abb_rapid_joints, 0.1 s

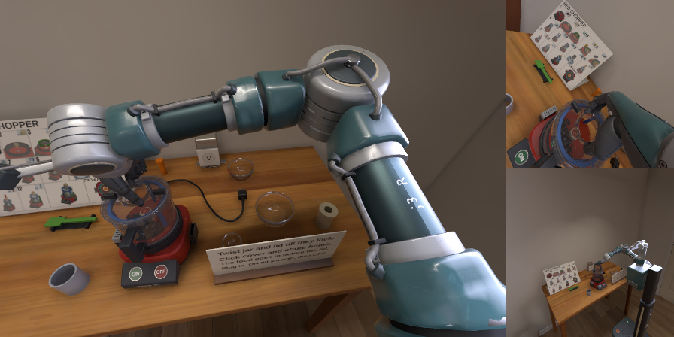R joints 111 3 -94 101 72 -74 81, 458 213 228, 2 1 -100, 92 39 2, 51, tips 1 12 123, 26 76 125, 8 82 125, -10 43 56, -22 42 50. Torso joints 689. Base. Camera 135 -13 558, 74 -11 -67, -15 -99 0
MoveAbsJ [111.3,2.9,-94.2,101.0,72.4,-74.2,81.1], vmax, fine, tool0;
g_MoveTo 51.3;
Set_thumb [0.9,12.3,122.9];
Set_index [26.0,75.6,125.2];
Set_middle [7.6,81.6,125.2];
Set_ring [-10.0,43.1,55.7];
Set_little [-21.8,41.7,50.5];
Set_torso [689.0];
Set_base [0.0,0.0,0.0];

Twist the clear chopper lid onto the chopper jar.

MoveAbsJ [111.1,2.3,-94.8,100.7,72.8,-75.5,83.5], vmax, fine, tool0;
g_MoveTo 36.8;
Set_thumb [29.1,71.6,96.1];
Set_index [20.6,45.7,115.5];
Set_middle [4.7,48.6,113.3];
Set_ring [-10.1,43.3,55.5];
Set_little [-21.4,41.7,50.4];
